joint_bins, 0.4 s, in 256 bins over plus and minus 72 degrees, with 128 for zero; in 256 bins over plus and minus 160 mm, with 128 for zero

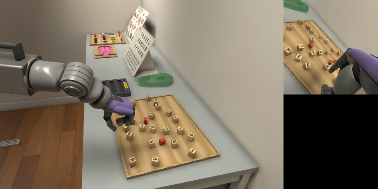R joints 39 87 122 24 -57 -42, 632 -371 959, 0 0 -100, 100 -9 0, 14, tips 15 24 122, 15 71 123, 7 36 86, -9 31 78, -18 32 70. Torso joints 696. Base. Camera 410 -815 1385, 48 70 -53, 83 -56 1

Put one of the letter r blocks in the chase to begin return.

136 126 164 132 126 119 38 128 128 128 128 128 128 128 128 128 128 128 128 128 128 128 128 128 128 128
